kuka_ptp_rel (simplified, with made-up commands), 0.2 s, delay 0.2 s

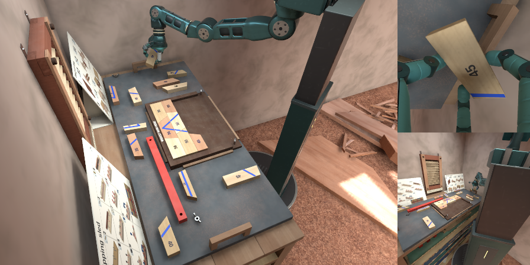R joints -10 68 36 21 -112 45, 699 130 130, 39 -4 -92, 77 -53 35, 54, tips 0 -33 152, 35 20 153, -28 16 151. Torso joints 665. Base. Camera -235 1043 872, 40 -57 -72, -82 -58 1

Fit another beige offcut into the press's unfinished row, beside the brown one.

PTP_REL {A1 -3.10, A2 1.49, A3 -2.75, A4 -7.68, A5 0.32, A6 -18.39}
GRIP(39.7)
